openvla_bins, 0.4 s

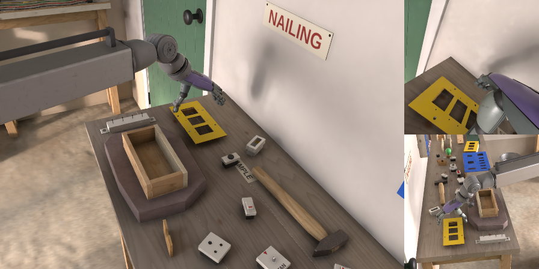R -15 -88 966, -4 79 62, 89 -25 37, 93, tips 15 -20 117, 21 113 113, 4 115 117, -13 116 113, -28 111 92. Base. Camera 601, 3 -79 -62

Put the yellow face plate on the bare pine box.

127 141 139 128 129 129 255 128 128 128 128 128 128 128 128 128 128 128 128 128 128 128 128 128 128
